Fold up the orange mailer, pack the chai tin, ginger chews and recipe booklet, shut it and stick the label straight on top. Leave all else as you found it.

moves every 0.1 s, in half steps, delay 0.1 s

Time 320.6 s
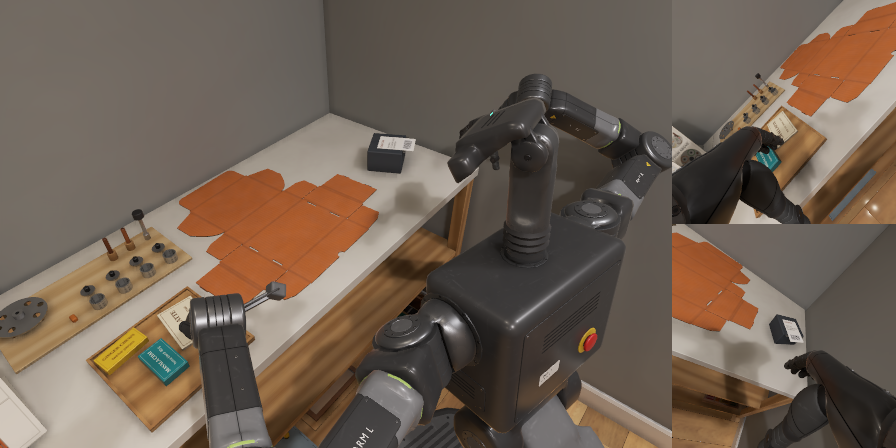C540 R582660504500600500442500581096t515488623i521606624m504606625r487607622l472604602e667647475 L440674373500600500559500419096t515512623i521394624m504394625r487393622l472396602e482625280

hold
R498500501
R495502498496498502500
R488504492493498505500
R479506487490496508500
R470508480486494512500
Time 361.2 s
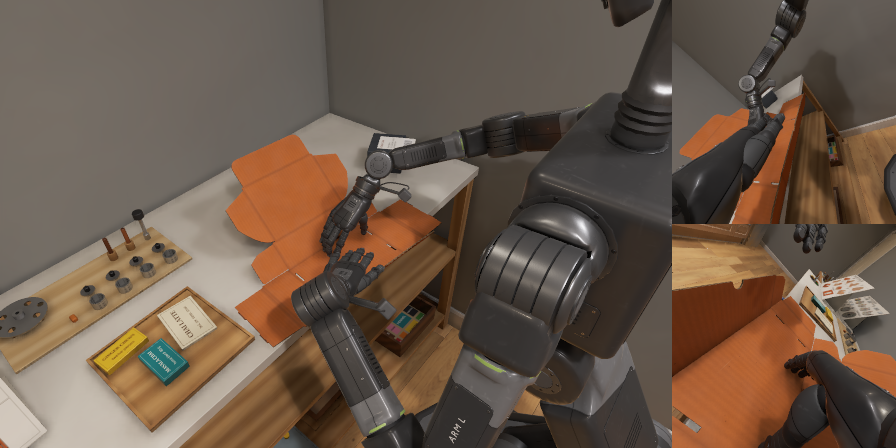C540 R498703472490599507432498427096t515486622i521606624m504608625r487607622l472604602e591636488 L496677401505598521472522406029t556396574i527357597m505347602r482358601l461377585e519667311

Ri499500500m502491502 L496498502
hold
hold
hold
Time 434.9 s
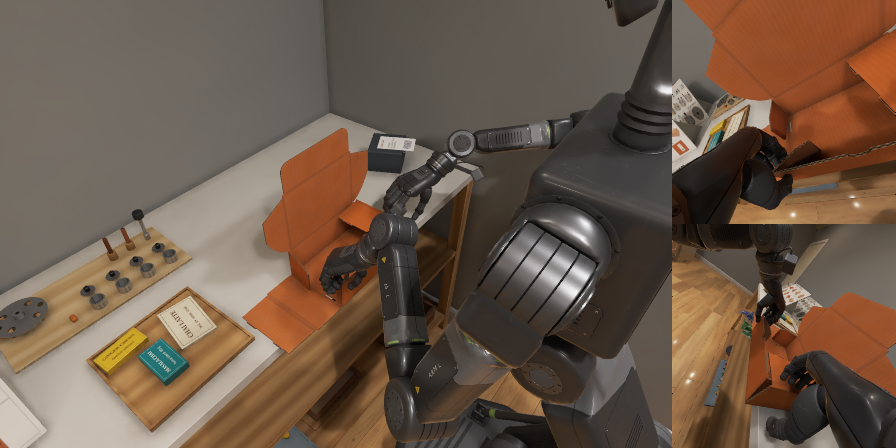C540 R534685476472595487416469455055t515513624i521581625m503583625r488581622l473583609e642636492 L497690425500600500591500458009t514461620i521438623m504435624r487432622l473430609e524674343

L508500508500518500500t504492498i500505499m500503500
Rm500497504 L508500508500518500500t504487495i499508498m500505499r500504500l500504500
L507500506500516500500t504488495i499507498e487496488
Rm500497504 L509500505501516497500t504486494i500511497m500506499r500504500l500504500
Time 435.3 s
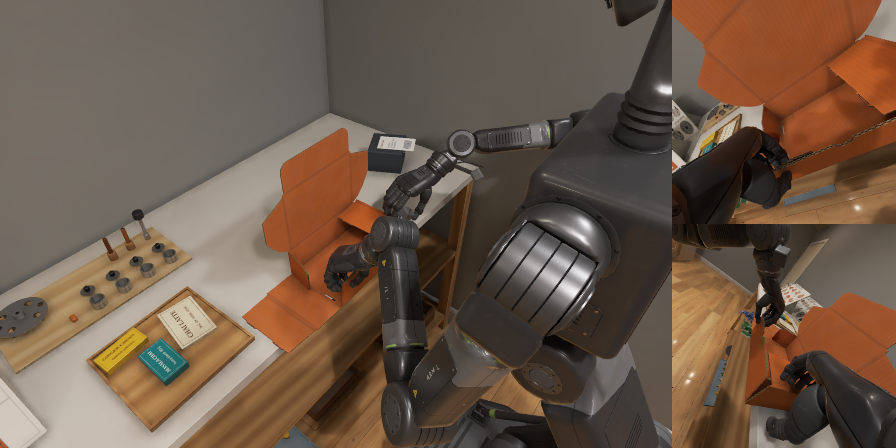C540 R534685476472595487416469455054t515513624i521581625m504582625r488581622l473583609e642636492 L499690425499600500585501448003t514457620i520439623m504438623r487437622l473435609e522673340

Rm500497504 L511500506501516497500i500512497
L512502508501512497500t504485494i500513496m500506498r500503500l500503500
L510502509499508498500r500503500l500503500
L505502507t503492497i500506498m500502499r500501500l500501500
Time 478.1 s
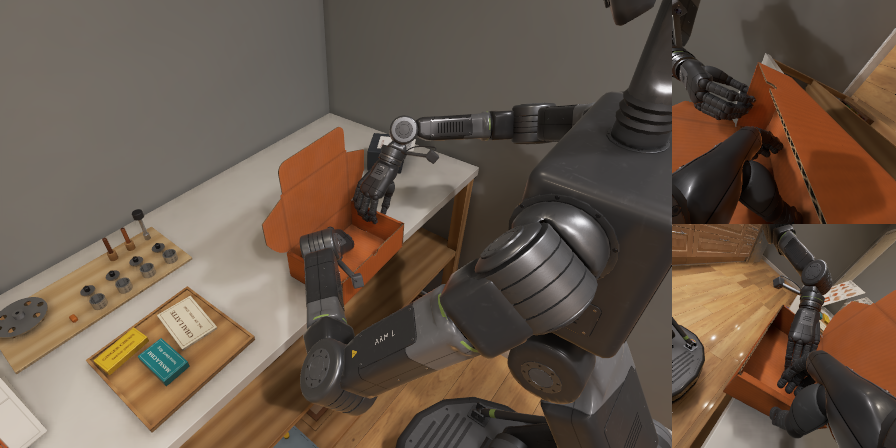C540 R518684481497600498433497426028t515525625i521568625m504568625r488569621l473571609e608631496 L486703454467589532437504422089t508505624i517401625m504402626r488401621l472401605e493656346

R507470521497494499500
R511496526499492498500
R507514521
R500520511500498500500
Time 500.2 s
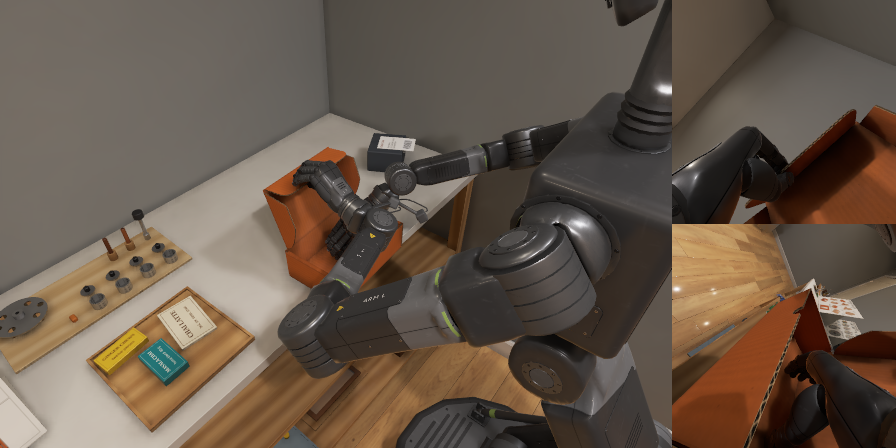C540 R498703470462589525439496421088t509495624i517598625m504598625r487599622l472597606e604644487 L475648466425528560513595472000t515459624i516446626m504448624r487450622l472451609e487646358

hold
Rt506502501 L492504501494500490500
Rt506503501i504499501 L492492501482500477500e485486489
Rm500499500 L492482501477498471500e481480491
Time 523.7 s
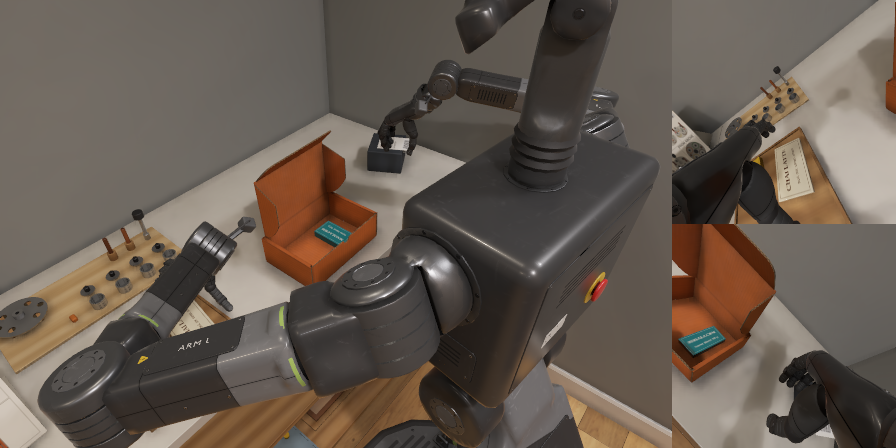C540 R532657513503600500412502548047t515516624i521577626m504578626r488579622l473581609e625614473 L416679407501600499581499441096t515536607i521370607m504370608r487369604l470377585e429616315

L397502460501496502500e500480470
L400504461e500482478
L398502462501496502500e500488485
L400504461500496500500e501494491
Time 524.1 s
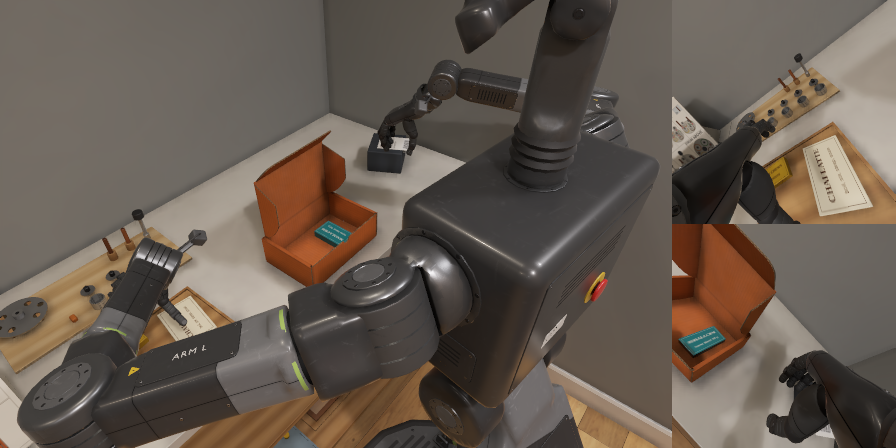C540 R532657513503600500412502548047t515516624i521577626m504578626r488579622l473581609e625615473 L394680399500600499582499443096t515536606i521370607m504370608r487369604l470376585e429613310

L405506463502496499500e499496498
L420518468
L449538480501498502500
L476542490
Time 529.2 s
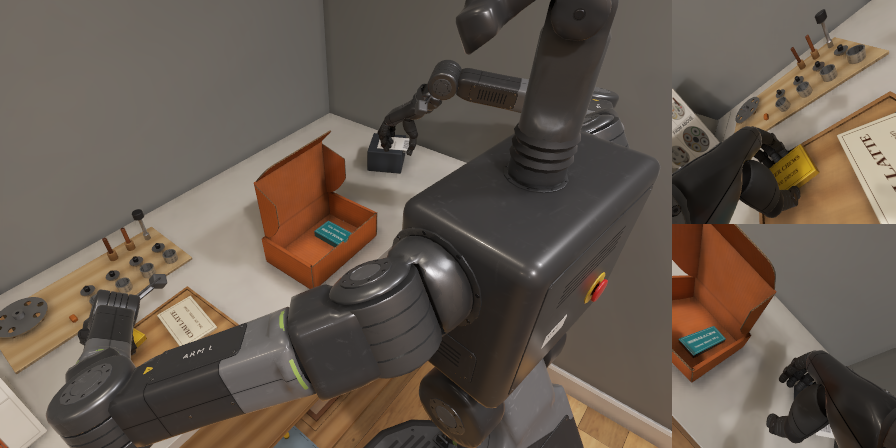C540 R532657513503600500412502548047t515516624i521577626m504578626r488579622l473581609e625615473 L376699394498600501583502445043t516480624i521421625m504422626r487422622l472428609e430621315

L506460493
L506420493e494462474
L513400495e494454470
L534402503e497458471
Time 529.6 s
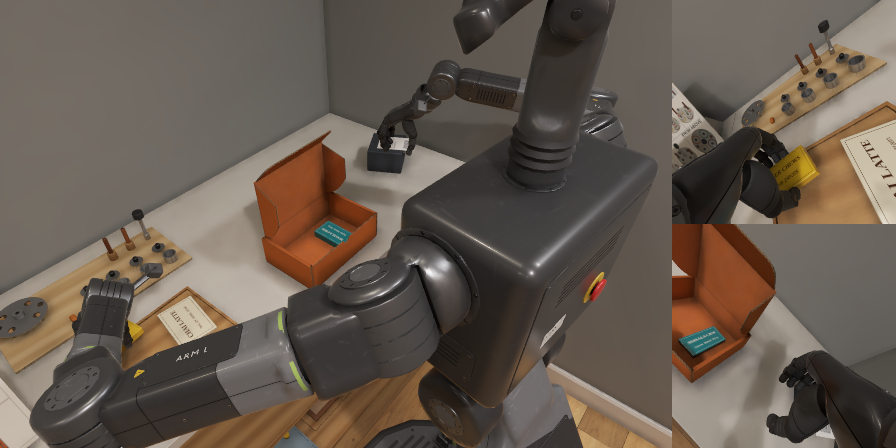C540 R532657513503600500412502548047t515516624i521577626m504578626r488579622l473581609e625614473 L378686393499600500583501445043t516481624i521423626m504423626r487423622l472428609e429614310

L558422515e498470479
L579452530500502500500
L592480540499504498500
L598496544499504498500
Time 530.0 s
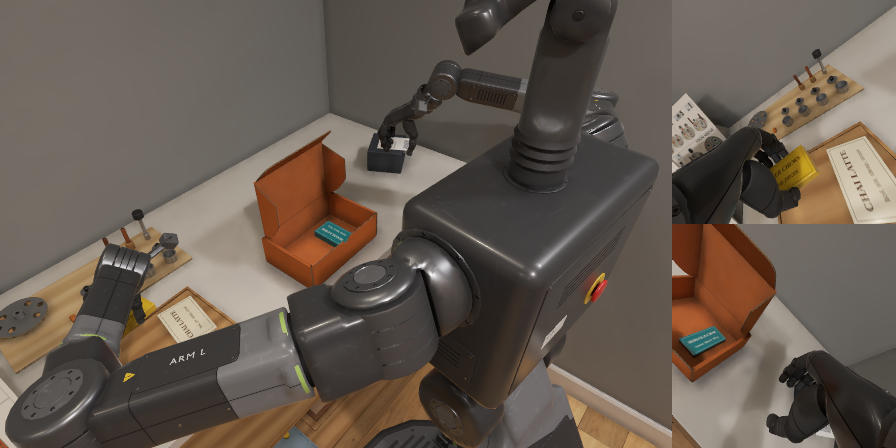C540 R532657513503600500412502548047t515516624i521577626m504578626r488579622l473581609e625615473 L393676398499600500583501444043t516481624i521423626m504423626r487423622l472428609e429611308

L603498544500504500500
L600498543500504500500
L603498544500504500500e496514538
L600498543500504500500e498516546
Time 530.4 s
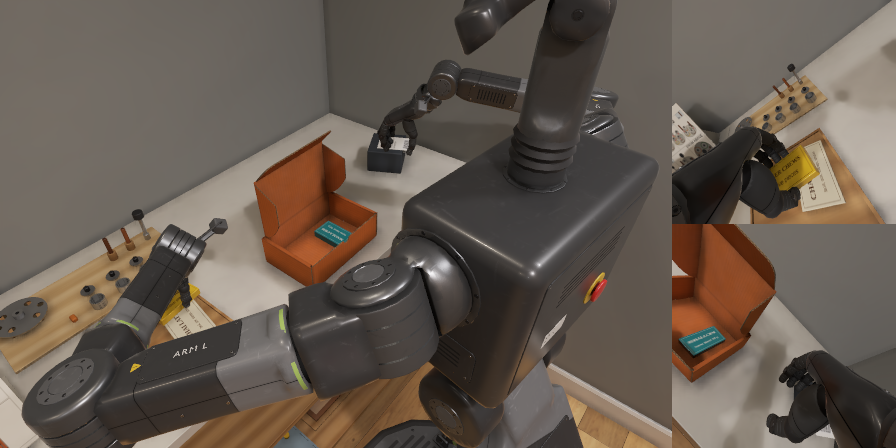C540 R532657513503600500412502548047t515516624i521577626m504578626r488579622l473581609e625615473 L414676408499600500581501441043t516481624i521423626m504423626r487423622l472428609e428615315

L598498544500504500500e499518555
L601498545499504498500e501522560
L600498543499504498500e504520568
L599498541500504500500
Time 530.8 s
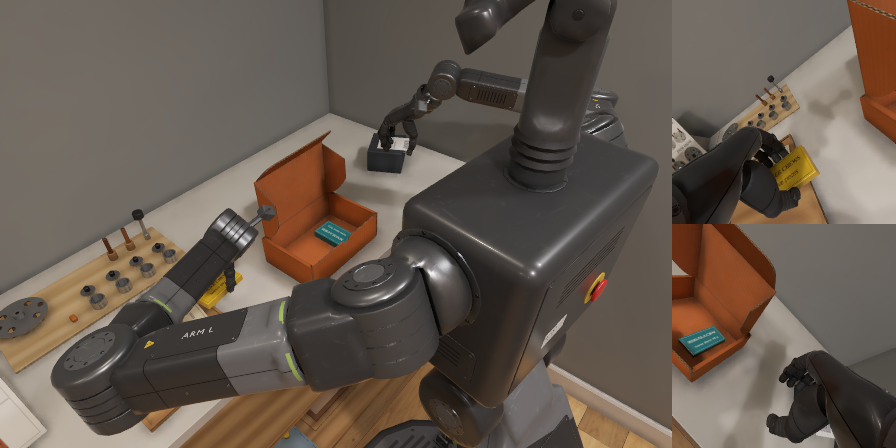C540 R532657513503600500412502548047t515516624i521577626m504578626r488579622l473581609e625615473 L434676417500600500579500439043t516481624i521423626m504423626r487423622l472428609e429619327

L602498542500504500500
L600498543500504500500
L599498546500504500500e524524585
L593500548500504500500e530520587
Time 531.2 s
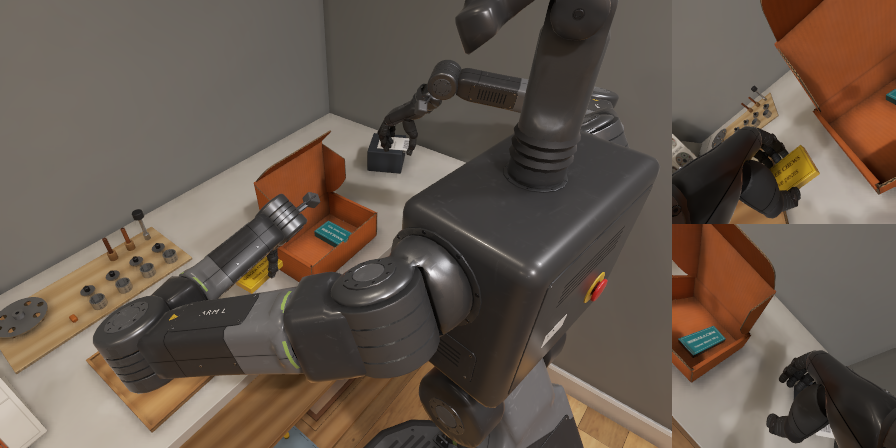C540 R532657513503600500412502548047t515516624i521577626m504578626r488579622l473581609e625615473 L456676427499600500578500437043t516481624i521423626m504423626r487423622l472428609e433624344

L588500557e537520591
L581500566501502497500e545516594
L572502576e551512593
L563504584e557508591
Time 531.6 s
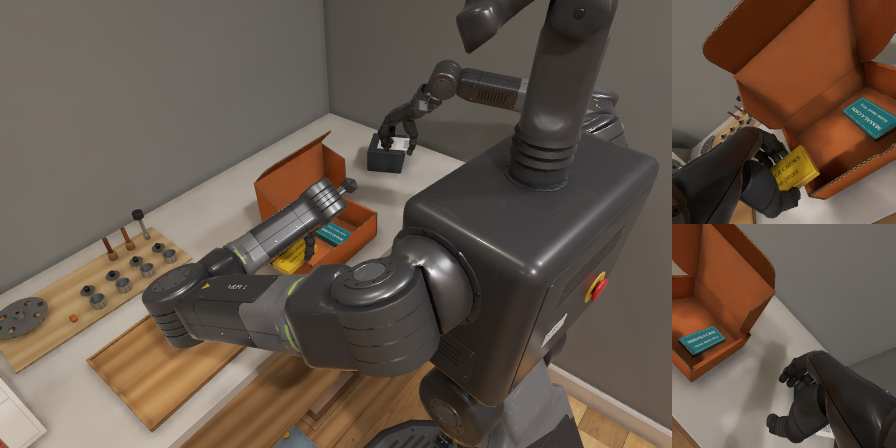C540 R533657513503600500412502548047t515516624i521577626m504578626r488579622l473581609e625615473 L473676441500600500577500436043t516481624i521423626m504423626r487423622l472428609e442628364

L547506587e558504582
L512514588e547498563
L477528581
L465544556
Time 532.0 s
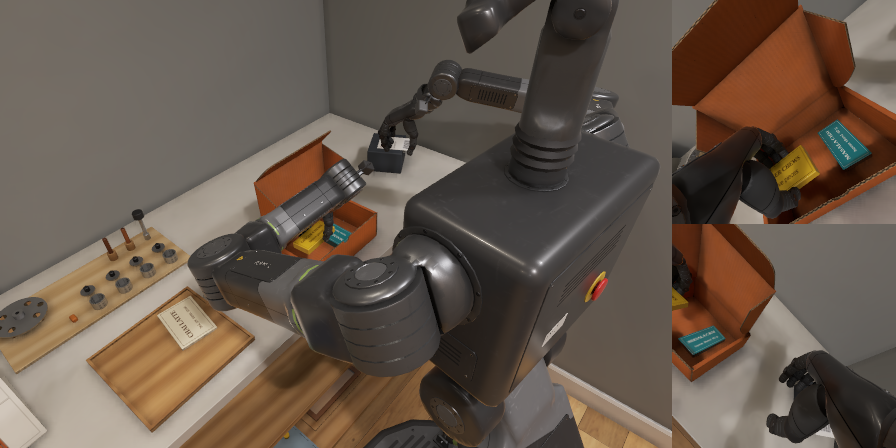C540 R533657513503600500412502548047t515516624i521577626m504578626r488579622l473581609e625614473 L477680460500600499577499436043t516481624i521423626m504423626r487423622l472428609e452628377

L475560528t499484497i500510499r501502500
L487570510
L496570500
L498552496501500502500
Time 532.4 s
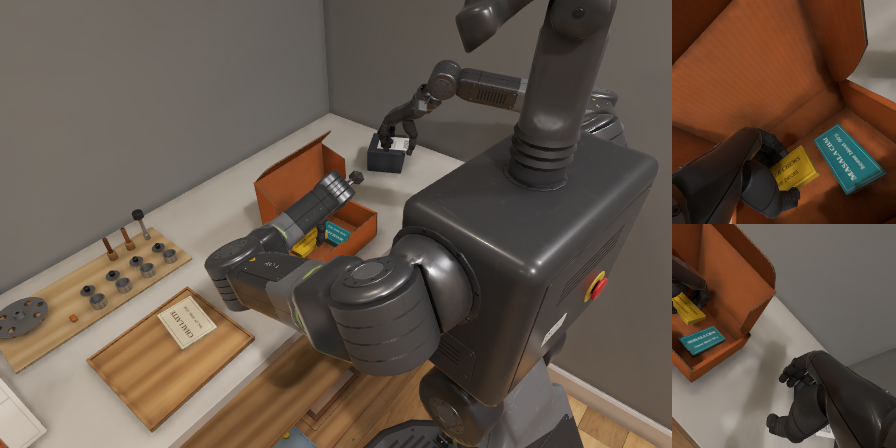C540 R532657513503600500412502548047t515516624i521577626m504578626r488579622l473581609e625614473 L474694464501600500577499436043t515481624i521423626m504423626r488423622l472428609e456634378

L498536496e509510501
L498526496
L498522496
L498514496
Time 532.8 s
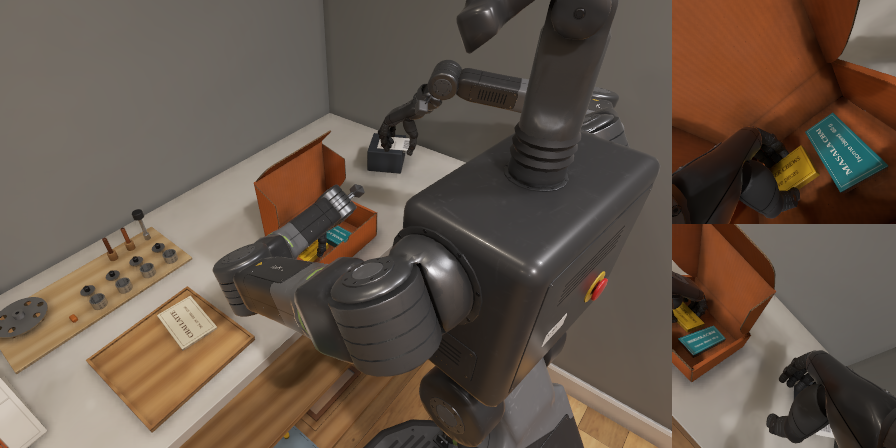C540 R533657513503600500412502548047t515516624i521577626m504578626r488579622l473581609e625615473 L473701464500600500577500436043t515481624i521423626m504423625r488423622l472428609e458636378

Lt501485497r500502499
hold
Lt502484497
L499498498500500500500
hold
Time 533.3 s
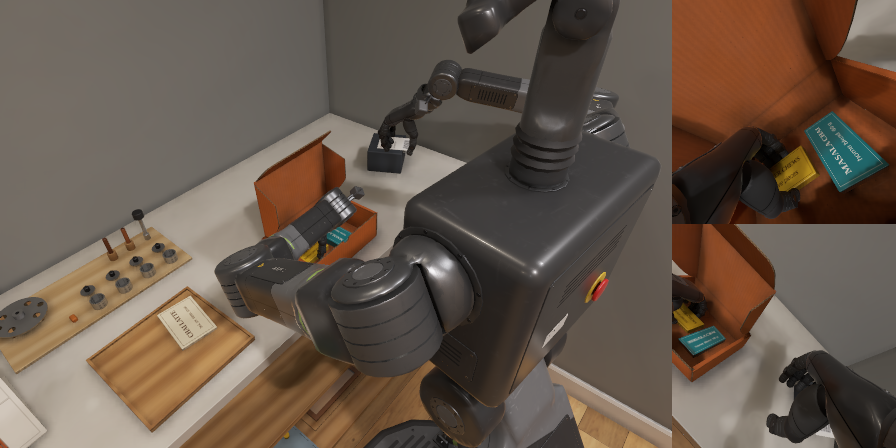C540 R533657513503600500412502548047t515516624i521577626m504578626r488579622l473581609e625615473 L473701464499600500577501436043t515482624i521424626m504424625r488424621l472428609e458636378

hold
hold
hold
L499498498
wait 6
Lt502482497r499501500
Lt501490498i500505499m500502499
Lt500499500i500501500m500501500r501500500
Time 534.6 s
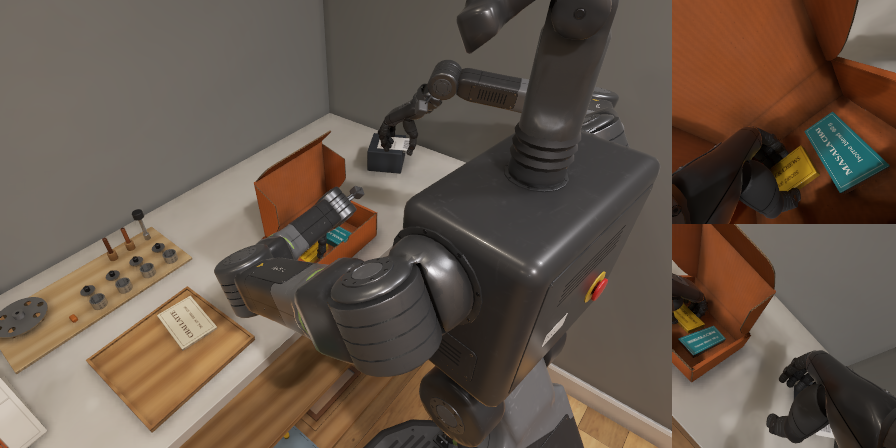C540 R533657513503600500412502548047t515516624i521577626m504578626r488579622l473581609e625615473 L473701465499600500577501436044t516482624i521423626m504423625r488424621l472428609e458636378

Lt500501500i500499500m500499500r501499500l500499500
Lt500501500i500498500m500498500r501498500l500498500
Lt500502500i500498500m500497500r500497500l500497500
Lt500502500i500497500m500497500r500497500l500497500
Lt500507500i500494500m500494500r500493500l501492500
Lr499495500l501491500
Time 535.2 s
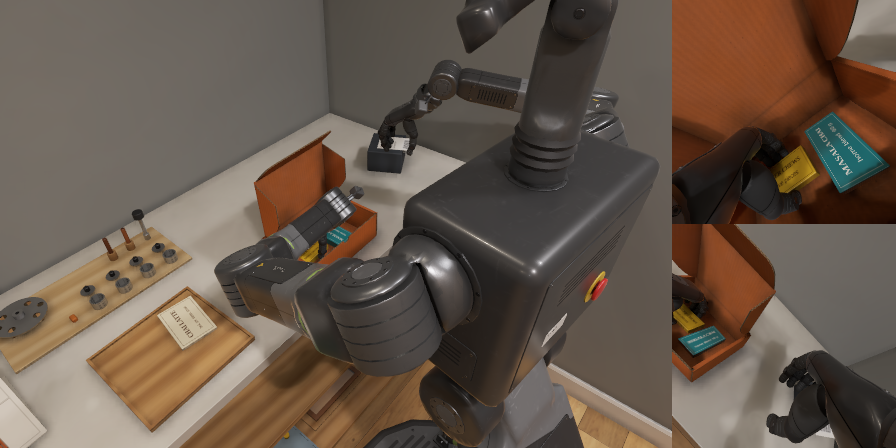C540 R532657513503600500412502548047t515516624i521577626m504578626r488579622l473581609e625615473 L473701465499600500577500436053t515487624i521418626m504419625r488419621l472422609e458636378

Lm500497500r499496500
Ll500497500
L500482496l500497500
L500450496
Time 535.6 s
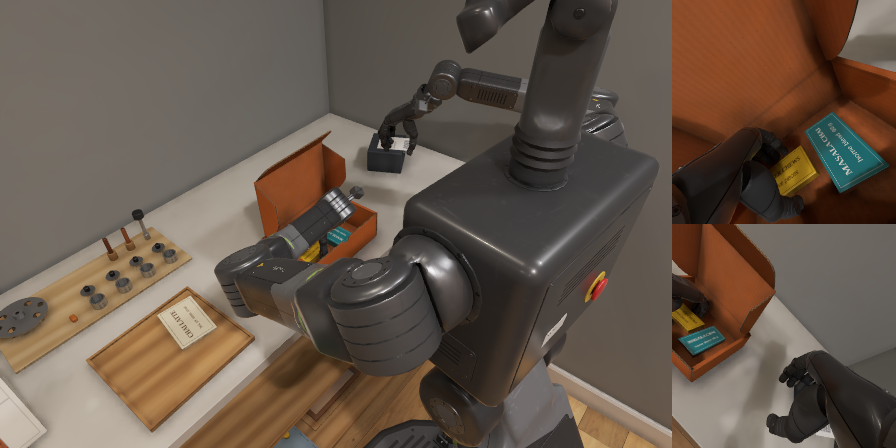C540 R533657513503600500412502548047t515516624i521577626m504578626r488579622l473581609e625615473 L473700464500600500577500436060t515491624i521415626m504416625r487415621l473415609e458636378

L500422496l500498500
L503410492
L514418477e476466499
L532432452e475474491
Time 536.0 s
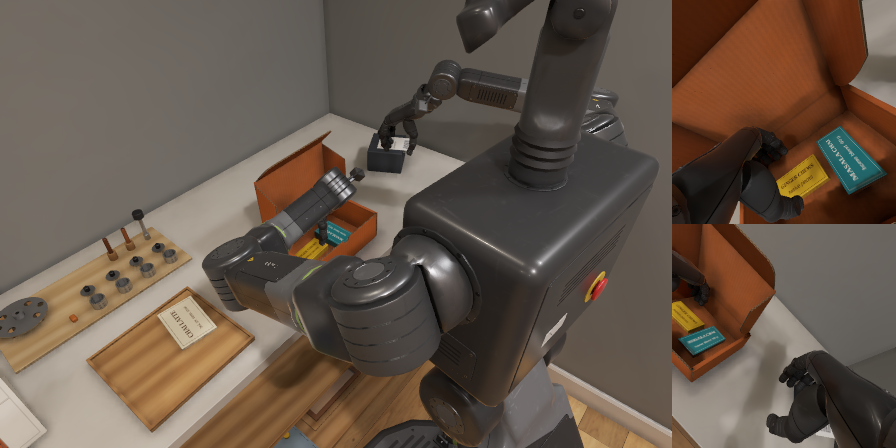C540 R532657513503600500412502548047t515516624i521577626m504578626r488579622l473581609e625615473 L475683463499600501577501436060t515491624i521415626m504416625r487415621l473413609e453630378

L529452428
L501472409
L470486402
L446494405499502498500e443494413
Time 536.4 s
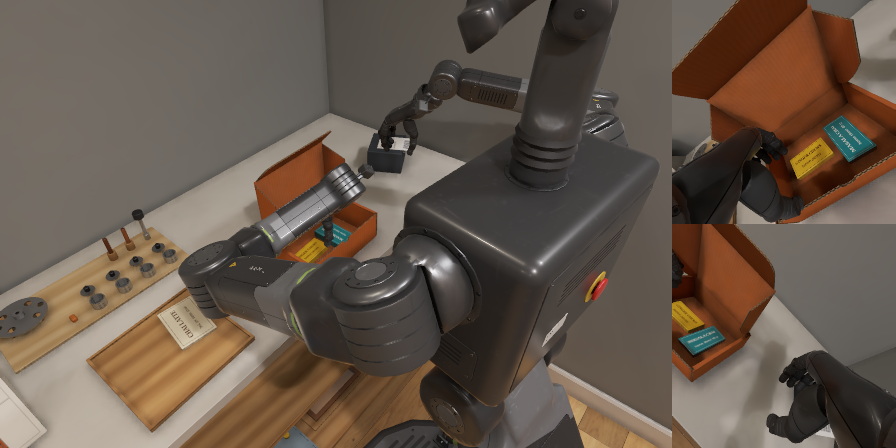C540 R533657513502600500412502548047t515516624i521577626m504578626r488579622l473581609e625615473 L476676446499600501577501436061t515491624i521415626m504416625r487415621l473413609e444629368

L433498415499508498500t500502500i500498500m500497500r500497500e443486404
L427500428497520499500e445476399
L432500446497532499500t500504500i500496500m500495500r500496500l500498500e455472402
L439500462500536500500e464468413
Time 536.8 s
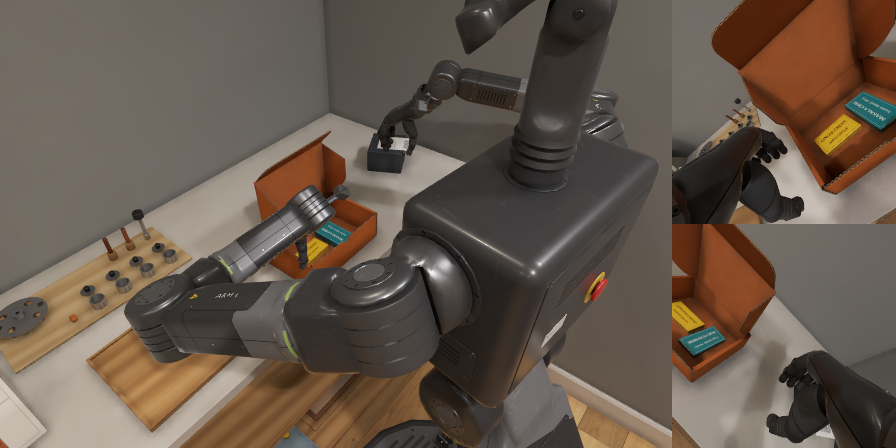C540 R532657513503600500412502548047t515516624i521577626m504578626r488579622l473581609e625615473 L461676431500600500567500426065t515493624i521413626m504412625r487412621l473412609e433624347

L446502475500538500500t500505500i500496500m500496500r500496500l500495499e474472426
L450502479500538500500i500496500m500497500e482476436
L454502482500538500500t500505500i500496500m500496500r500496500l500495498e487478443
L455502484500538500500i500496500m500496500r500496500l500496498e488474451
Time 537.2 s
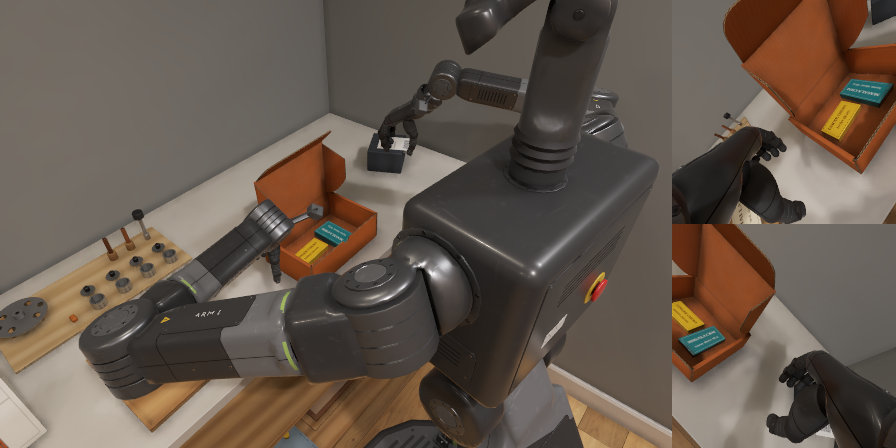C540 R532657513503600500412502548047t515516624i521577626m504578626r488579622l473581609e625614473 L451677427500600500544500410076t515498624i521408626m504408625r487408621l473407608e429619333

L456502482500538500500t500504500i500496500m500496500r500495500l500496498e491472456
L454500482500536500500t500504500i500496500m500496500r500496500l499495498
L454502482500538500500t500505500i500496500m500496500r500496500l499494497
L456502483500538500500i500497500m500496500r500496500l499494497
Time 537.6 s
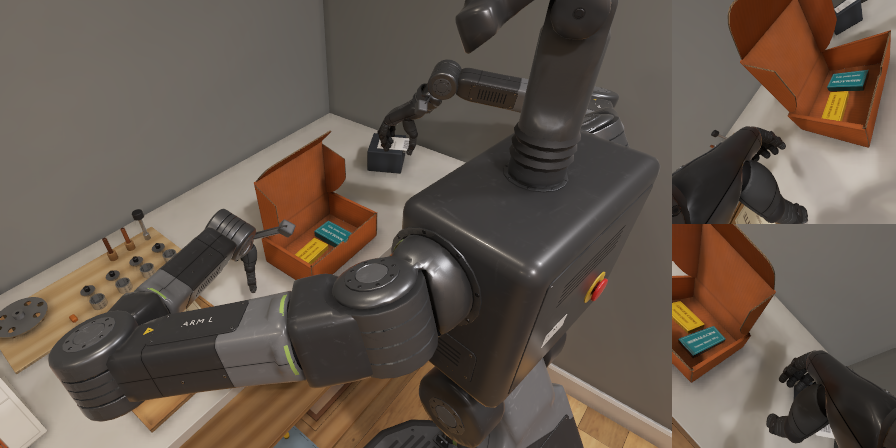C540 R532657513503600500412502548047t515516624i521577626m504578626r488579622l473581609e625614473 L441678424500600499518499402087t515504624i521402626m504403625r487402621l472403606e427613325

L456502483500538500500t500504500i500496500m500496500r500496500l500495498
L455502484502538499500t500503500i500497500m500496500r500496500
L454502482500538500500t500504499i500496499m500496500r500496500l499495497
L456500482500538500500t500503499m500496500r500496500
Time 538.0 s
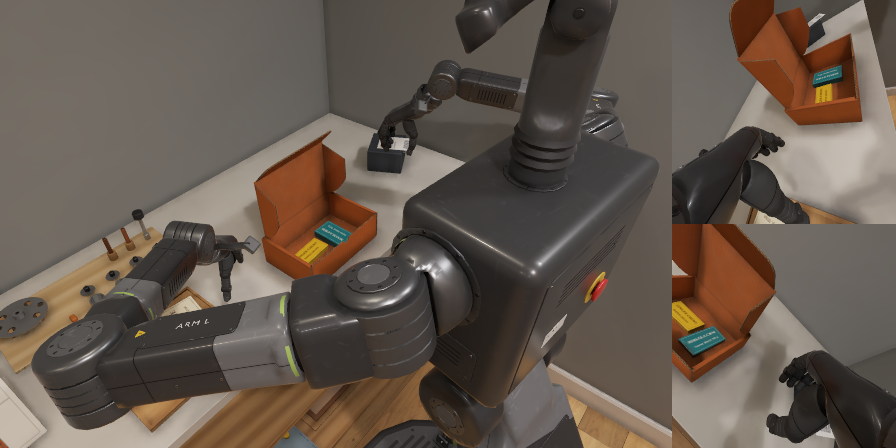C540 R532657513503600500412502548047t515516624i521577626m504578626r488579622l473581609e625614473 L432679420500600500491500400096t515509624i521398625m504397625r487397621l472399604e427610322

L455500484500538500500t500503499i500497499m500496500r500496500l500497498
L456502483500538500500l500499500
L457502485500540500500l501501501
L456502483500540500500t500501500l501500500
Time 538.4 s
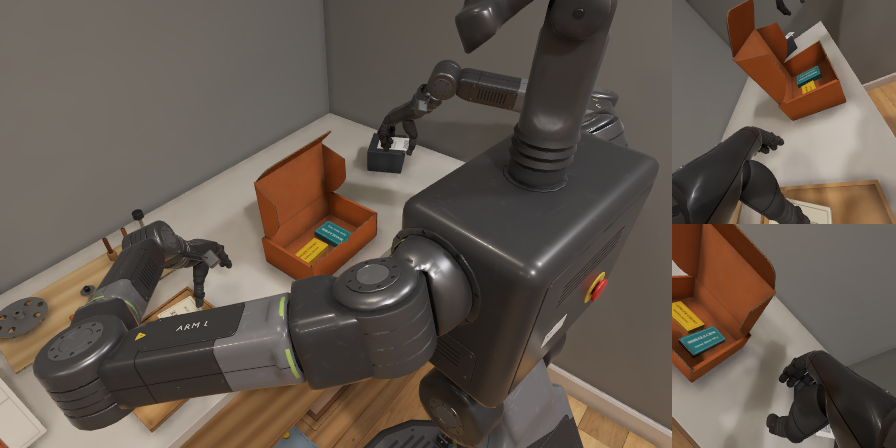C540 R532657513503600500412502548047t515516624i521577626m504578626r488579622l473581609e625614473 L422679417500600499464499407096t515512623i521395624m504394625r487393621l472396603e427612323

L456502483500538500500i500499500l500499500
L456502483500538500500e501506534
L456504483500538500500e502506542
L455508484501538502500e504508550
